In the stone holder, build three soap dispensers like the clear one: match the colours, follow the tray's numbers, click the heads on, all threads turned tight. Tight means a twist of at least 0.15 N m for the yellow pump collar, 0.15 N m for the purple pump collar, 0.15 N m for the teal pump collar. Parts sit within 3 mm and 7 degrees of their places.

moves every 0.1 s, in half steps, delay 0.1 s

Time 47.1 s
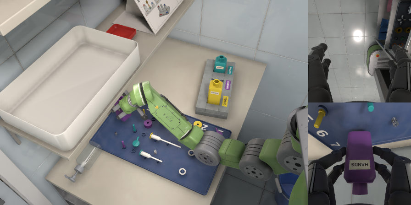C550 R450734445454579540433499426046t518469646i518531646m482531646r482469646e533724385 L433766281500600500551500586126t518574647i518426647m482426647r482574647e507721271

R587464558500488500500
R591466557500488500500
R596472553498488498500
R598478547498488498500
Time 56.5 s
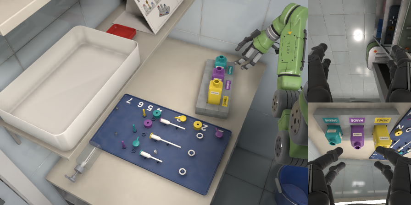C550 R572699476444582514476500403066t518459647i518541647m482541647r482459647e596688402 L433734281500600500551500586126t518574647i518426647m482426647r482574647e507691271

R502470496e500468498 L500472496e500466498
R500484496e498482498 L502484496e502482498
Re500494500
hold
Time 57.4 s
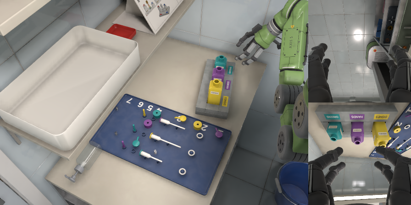C550 R572694476444582513476500403065t518459647i518540647m482541647r482459647e596681401 L433729281500600500550500586126t518574647i518426647m482426647r482574647e507684271

R466512473500486496500t500512500i500488500m500488500r500512500
R448518459501478494500i500493500m500492500r500507500
R433522448501470492500t500506499i500492499m500492499r500508499
R423526441501466490500t500503500i500498500m500497500r500503500e461488462 Le500502500
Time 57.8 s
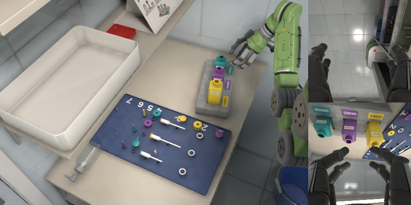C550 R562699468447584505492501400039t518473647i518528647m482528647r482472647e590681396 L433729281500600500550500586126t518574647i518426647m482426647r482574647e507684271

R419530438501464490500t500503499i500495499m500495499r500505499
R421530437503464490500t500510497i500487496m500487496r500513496
R427534437503464490500t500503499i500496499m500496499r500504499
R433534438503464488500t500498501i500502501m500503501r500497501
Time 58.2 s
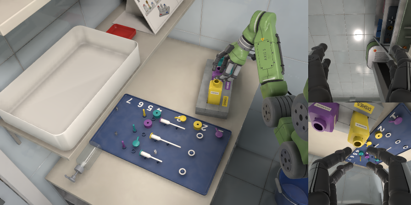C550 R547705456453588495516503401024t518480645i518520644m482519644r482480644e584681390 L433729281500600500550500586126t518574647i518426647m482426647r482574647e507684271

R442546434503464488500
R450560431503466486500
R460570428503468484500i500502501
R469574427505468484500
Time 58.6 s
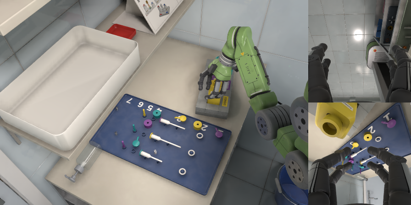C550 R535716442465593486541502409032t518475646i518524646m482525646r482475646e579684382 L433729281500600500551500586126t518574647i518426647m482426647r482574647e507684271

R473578425507468485500
R473580425507468485500
R476574430507472485500
R480566436509474487500
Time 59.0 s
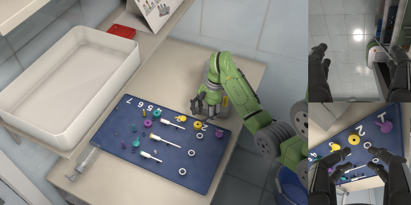C550 R529734426480597485561500421034t518475646i518525647m482525646r482475646e577691371 L433729281500600500551500586126t518574647i518426647m482426647r482574647e507684271

R485552448507480491500
R489534465504486496500
R495516484502494498500
R501506494
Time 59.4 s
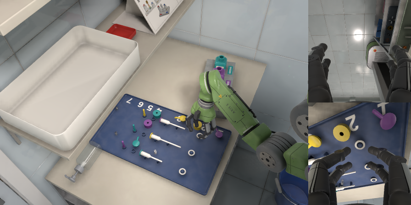C550 R526744416488598487571500430034t518475646i518525647m482525646r482475646e579697363 L433729281500600500551500586126t518574647i518426647m482426647r482574647e507684271

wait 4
R502500500
hold
hold
R502500500
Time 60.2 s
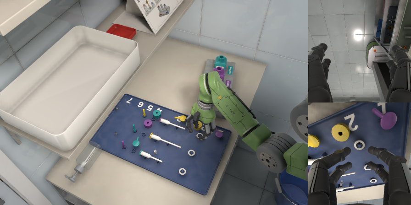C550 R526744416488598487571500430034t518475646i518525647m482525646r482475646e579697363 L433729281500600500550500586126t518574647i518426647m482426647r482574647e507684271

R500506498
R500514496
R499526494
R497536494
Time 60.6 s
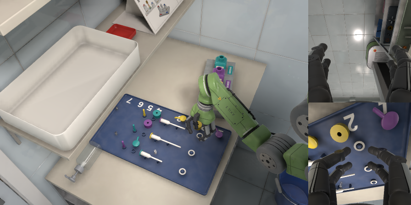C550 R526747416488598487571500430034t518475646i518525647m482525646r482475646e579698363 L433729281500600500551500586126t518574647i518426647m482426647r482574647e507684271

R497532494
R498520496
R500510498
hold
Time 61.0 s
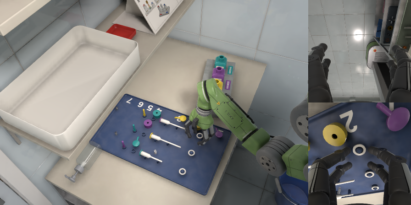C550 R525752415488598487571499430034t518475646i518525647m482525646r482475646e579701362 L433729281500600500551500586126t518574647i518426647m482426647r482574647e507684271

hold
Rt500502500i500497500m500498500r500502500
Rt500504500i500495500m500492500r500508500
Rt500504500i500495500m500496500r500509500
Rt500504500i500495500m500496500r500504500
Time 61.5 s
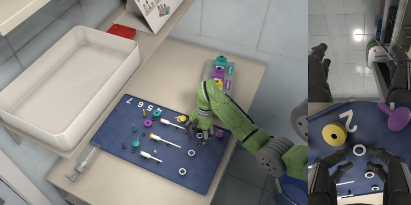C550 R525752415488598487571500430028t518478646i518522647m482521646r482479646e579701362 L433729281500600500551500586126t518574647i518426647m482426647r482574647e507684271

Rt500504500i500495500m500496500r500504500
Rt500504500i500495500
Rt500501500i500497499m500499500
Rt500502499i500494498m500497499r500504499
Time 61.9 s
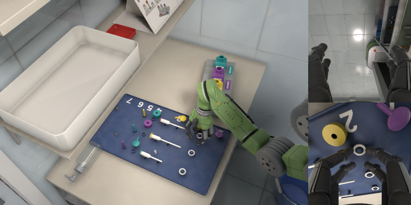C550 R525752415488598487571500430022t518481647i518519647m482517646r482484646e579701362 L433729281500600500551500586126t518574647i518426647m482426647r482574647e507684271

hold
Rt500505499i500493499m500496499r500504499
Ri500494498
hold
hold
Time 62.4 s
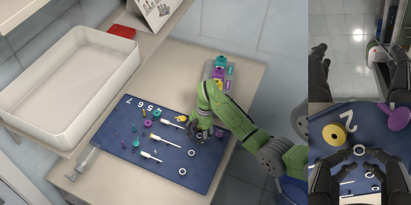C550 R525752415488598487571500430021t518481647i518518647m482513645r482488645e579701362 L433729281500600500551500586126t518574647i518426647m482426647r482574647e507684271

R502488500
R502474502
R502456518500504500500
R503446536500510500500
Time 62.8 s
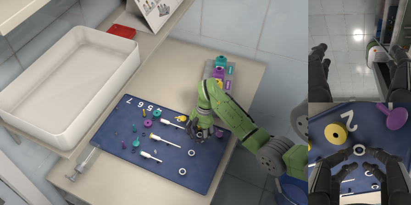C550 R525749416488598487571500430021t518481647i518518647m482513645r482488645e578699364 L433729281500600500551500586126t518574647i518426647m482426647r482574647e507684271

R502442562500518500500
R501446580500524498500
R502448593500528498500
R503452595500530498500
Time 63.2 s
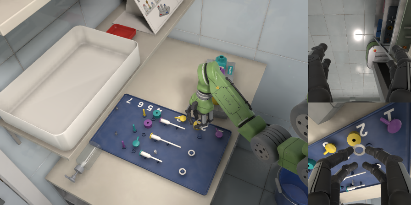C550 R525738427487599489562499422021t518481647i518518647m482513645r482488645e574694372 L433729281500600500551500586126t518574647i518426647m482426647r482574647e507684271

R503452595500530498500
R503454595500528498500
R507456595500528498500
R513458596502530498500
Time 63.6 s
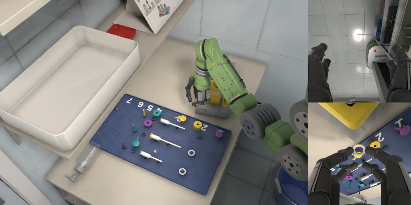C550 R525729448487599491544497410021t518481647i518518647m482513645r482488645e568686388 L433729281500600500551500586126t518574647i518426647m482426647r482574647e507684271

R521462594502532500500
R532468593502532500500
R542474594502532500500
R548480593504532502500
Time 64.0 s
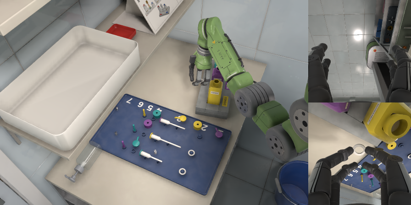C550 R530720472486599494519497402021t518481647i518518647m482513645r482488645e567677408 L433729281500600500551500586126t518574647i518426647m482426647r482574647e507684271

R554484589504532502500
R558488588504532500500
R563494584504532500500
R565502578504532502500
